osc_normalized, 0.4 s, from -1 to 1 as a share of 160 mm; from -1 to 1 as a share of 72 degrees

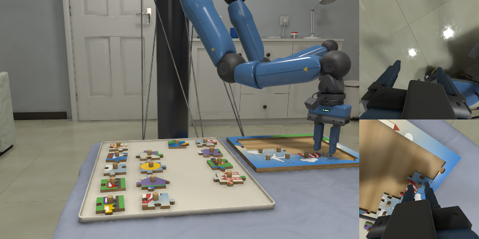R 591 -323 40, 0 0 -100, 98 -19 0, 29. L 473 428 72, 0 0 -100, 0 -100 0, 94. Base. Camera 698 -1242 322, -52 82 -24, 85 53 0

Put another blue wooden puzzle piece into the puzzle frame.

[-0.370, -0.315, 0.081, -0.002, -0.003, -0.499, -0.34, 0.000, 0.000, 0.000, 0.000, 0.000, 0.000, -1.00, 0.000, 0.000, 0.000]
